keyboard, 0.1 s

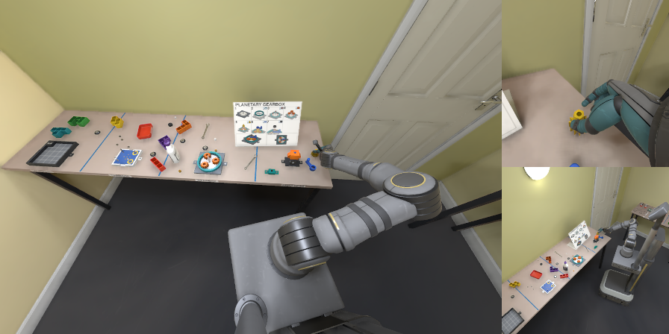R 350 669 571, -29 76 58, 89 0 45, 19, tips 12 17 105, 13 61 105, 5 36 62. Base. Camera 717, 0 82 57, 100 0 0

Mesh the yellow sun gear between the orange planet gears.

> f1 x1
